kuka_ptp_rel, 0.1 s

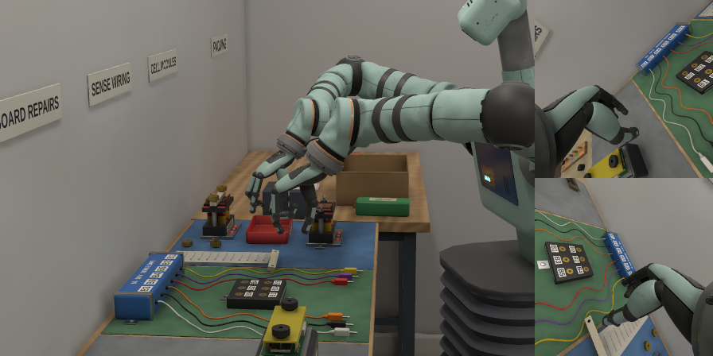R joints 102 74 -88 120 82 -67 85, 533 -168 150, 1 1 -100, 97 23 2, 49, tips 12 4 106, 15 78 107, 4 53 97. L joints 110 78 -89 116 94 -70 79, 543 198 201, 0 0 -100, -99 17 0, 16, tips 12 -19 104, 13 -59 105, 5 -36 62. Torso joints 187. Base. Camera 760 1602 588, -12 -97 -21, -99 13 -2

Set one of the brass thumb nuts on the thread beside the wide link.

R: GRIP(80.6)
R: SET_index({index_x 0.3, index_y 2.4, index_z -0.5})
R: SET_middle({middle_x 0.8, middle_y 3.4, middle_z -0.6})
L: GRIP(16.3)
